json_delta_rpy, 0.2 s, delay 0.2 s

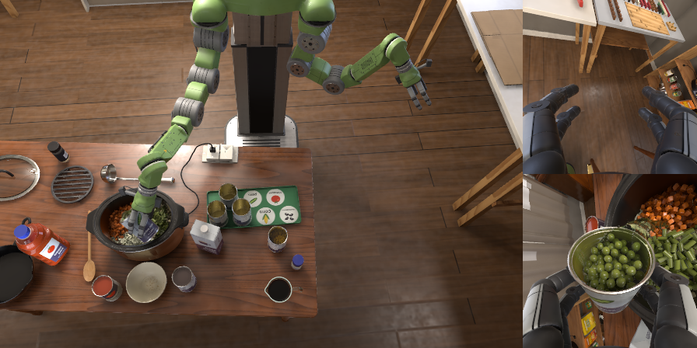R 782 -441 254, 53 -31 -79, -82 7 -57, 59, tips 19 -36 146, 18 39 146, -18 43 146, -18 -39 146. L 282 625 303, 38 60 -70, 92 -17 35, 91, tips 18 54 146, 18 -53 147, -18 -54 147, -18 54 146. Base. Camera 1233 -35 1551, -45 1 -90, 2 100 1

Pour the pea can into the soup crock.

{"right": {"position": {"x": 11.2, "y": -6.4, "z": -2.1}, "rotation": {"roll": 4.1, "pitch": -3.9, "yaw": -7.0}, "grip": 0.35}}
